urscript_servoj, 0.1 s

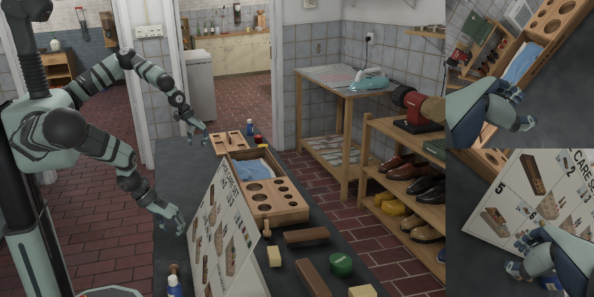R joints 130 55 19 132 41 42 -9, 414 -317 95, 1 4 -100, 92 -38 -1, 29, tips 13 20 104, 18 62 105, 3 63 105, -10 63 102. L joints 120 21 50 94 51 -2 -20, 556 130 182, -21 1 -98, -98 4 21, 36, tips 13 -15 105, 18 -63 105, 4 -64 105, -11 -64 102. Torso joints 768. Base. Camera 449 -1248 728, 14 91 -39, 98 -18 -8
servoj([2.2638, 0.9617, 0.3386, 2.3070, 0.7219, 0.7296, -0.1553]) # right
rq_move(162) # right
set_thumb([0.013, 0.020, 0.104]) # right
set_index([0.018, 0.062, 0.105]) # right
set_middle([0.003, 0.063, 0.105]) # right
set_ring([-0.010, 0.063, 0.102]) # right
servoj([2.0971, 0.3746, 0.8775, 1.6414, 0.8914, -0.0428, -0.3534]) # left
rq_move(141) # left
set_thumb([0.013, -0.015, 0.105]) # left
set_index([0.018, -0.063, 0.105]) # left
set_middle([0.004, -0.064, 0.105]) # left
set_ring([-0.011, -0.064, 0.102]) # left
set_torso([0.768])
set_base([0.000, 0.000, 0.0000])

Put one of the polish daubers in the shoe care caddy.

servoj([2.3761, 1.1687, 0.2448, 2.2828, 0.5967, 0.6710, -0.4695]) # right
rq_move(150) # right
set_thumb([0.012, 0.017, 0.104]) # right
set_index([0.018, 0.063, 0.105]) # right
set_middle([0.003, 0.062, 0.105]) # right
rq_move(140) # left
